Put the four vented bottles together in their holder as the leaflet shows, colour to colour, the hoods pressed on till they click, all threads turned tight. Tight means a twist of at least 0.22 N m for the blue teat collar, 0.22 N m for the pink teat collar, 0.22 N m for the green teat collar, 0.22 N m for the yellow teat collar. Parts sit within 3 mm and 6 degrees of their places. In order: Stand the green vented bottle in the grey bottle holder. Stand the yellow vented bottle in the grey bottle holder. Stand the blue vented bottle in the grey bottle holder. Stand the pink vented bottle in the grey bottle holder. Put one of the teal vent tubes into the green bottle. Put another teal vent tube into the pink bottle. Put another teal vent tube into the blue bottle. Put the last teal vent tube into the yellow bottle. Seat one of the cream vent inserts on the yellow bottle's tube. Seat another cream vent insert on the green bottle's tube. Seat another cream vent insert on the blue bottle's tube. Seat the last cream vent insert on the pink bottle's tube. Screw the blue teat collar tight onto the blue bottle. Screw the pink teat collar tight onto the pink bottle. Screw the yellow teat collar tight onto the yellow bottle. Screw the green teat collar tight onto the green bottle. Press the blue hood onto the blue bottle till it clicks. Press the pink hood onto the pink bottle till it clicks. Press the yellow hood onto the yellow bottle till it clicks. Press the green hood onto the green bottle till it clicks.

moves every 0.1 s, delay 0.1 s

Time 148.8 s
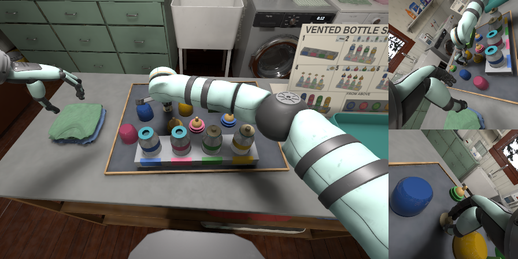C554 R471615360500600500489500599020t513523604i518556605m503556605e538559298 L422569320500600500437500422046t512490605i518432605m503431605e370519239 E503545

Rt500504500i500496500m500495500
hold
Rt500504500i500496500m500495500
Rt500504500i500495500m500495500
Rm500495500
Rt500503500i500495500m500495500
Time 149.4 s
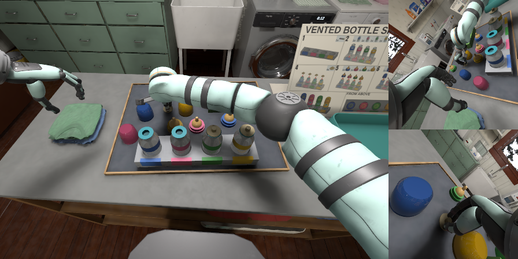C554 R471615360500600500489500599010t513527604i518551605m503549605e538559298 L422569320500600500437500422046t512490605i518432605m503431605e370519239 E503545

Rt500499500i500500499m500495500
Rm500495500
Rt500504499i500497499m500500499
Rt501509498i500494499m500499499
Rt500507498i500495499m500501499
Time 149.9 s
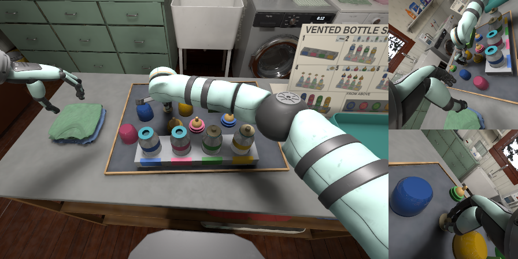C554 R471615360500600500489500599007t513527604i518549605m503544605e538559298 L422569320500600500437500422046t512490605i518432605m503431605e370519239 E503545

Rt500507498i499495498m500499499
R501497499500498500500i499494498
R501494499500497500500m500498499
R501488497500494500500t501506498
R501482494500489500500
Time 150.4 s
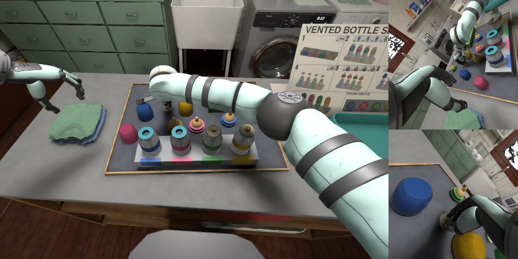C554 R471613360500600500485500599005t512529604i518549605m503544604e539559299 L422569320500600500437500422046t512490605i518432605m503431605e370519239 E503545

R500476489500486500500
R499471481500486500500t502508498i500493498
R498468474500486500500t502509498
R497467469500486500500t502510497i499492497e517483504
R496468465499486500500e515482503
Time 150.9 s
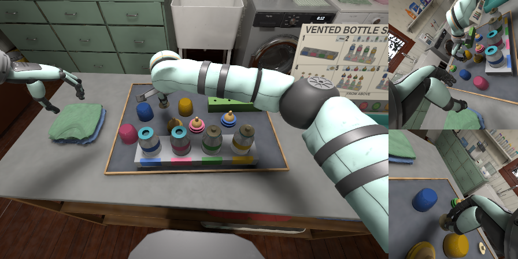C554 R470599351500600501461499592004t513529604i518549605m503544604e548553301 L422569320501600500437501422046t512490605i518432605m503431605e370519239 E503545

R496469463499485500500t502510497i499491497e513484502
R496470462499485500500
R496471461499486500500
R495474460499486500500
R495476459499486500500
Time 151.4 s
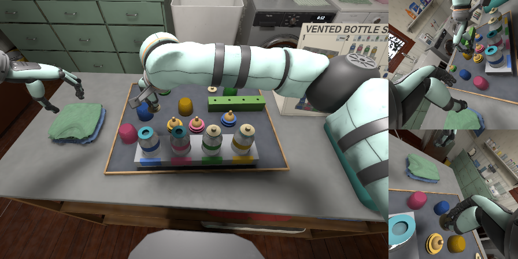C554 R467583330500600501437499578004t513529604i518549606m503544604e556544302 L422569320501600500437501422046t512490605i518432605m503431605e370519239 E503545

R495482461499486500500
R496490465499485499500
R497497474499487500500
R499504485499489500500
R500506493499493500500
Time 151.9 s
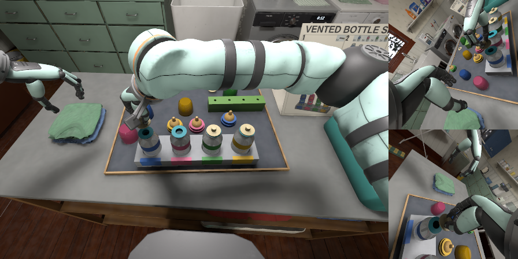C554 R465578313500600501419500559004t513529604i518549606m503544604e558540302 L422569320500600500437501422046t512490605i518432605m503431605e370519240 E503545

hold
R501499498500499500500i499490496m500499500
hold
hold
R503500499499500505500
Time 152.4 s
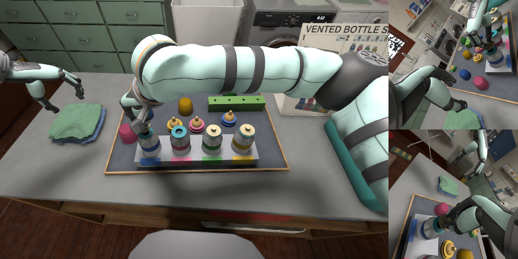C554 R465580312500600500416500555004t513529604i518548605m503544605e558542302 L422569320500600500437501422046t512490605i518432605m503431605e370519239 E503545

R504502499499500510500
R505503499499500512500
R505504498499500513500
R504504498502500512500
R502504498505500511500
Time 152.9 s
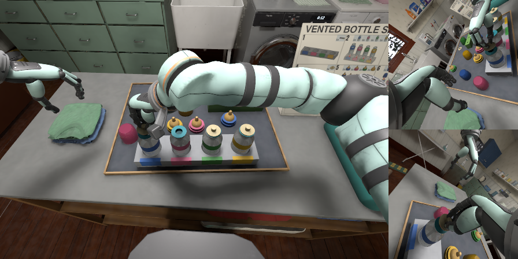C554 R466582312481598499418485555004t513529604i518548605m503544605e566552301 L422569320500600500437500422046t512490605i518432605m503431605e369519239 E503545

R501504498504500507500
R501504498
R502503498i499490496m501500500
R503501498500500499500
R502500499498500497500
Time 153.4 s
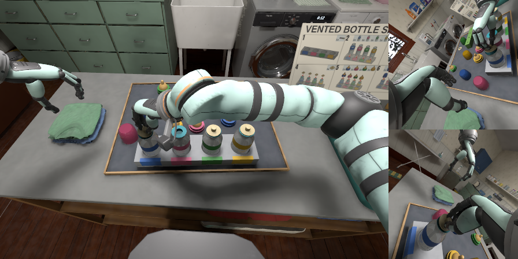C554 R466584311473596503419476554004t513529604i518548605m504544605e570560300 L422569320500600500437501422046t512490605i518432605m503431605e370519239 E503545

R501500499496500494500
R499500499495500492500t502507498i499493497
R498500501495500492500m499500500
R497501501495500492500
R498502501496500493500
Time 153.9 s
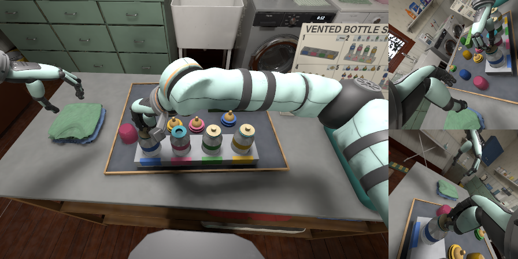C554 R465585312485599495417491555005t513529604i517549605m504544605e566554301 L422569320500600500437500422046t512490605i518432605m503431605e370519239 E503545

R500501500
R501500499499500499500
R501500499t501509498i500491497
Rt501510497i500490497
Rt501508498i500492498
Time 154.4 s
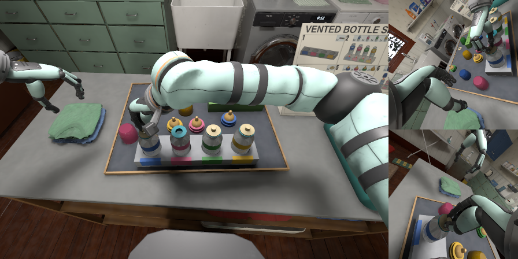C554 R465586312491599492417497555004t513529604i517549605m503544604e563551302 L422569320500600500437500422046t512490605i518432605m503431605e369519240 E503545

R501499499t500502499i499497499
R501498499t500499500i499501500
Rt500498500i499502500m500502500
R501498499t500498500i500502500m500503500 L501498499
R501494498501503500500t500498500i500502500m500503500
R501489499501507500500t500495500i500505499m500508500
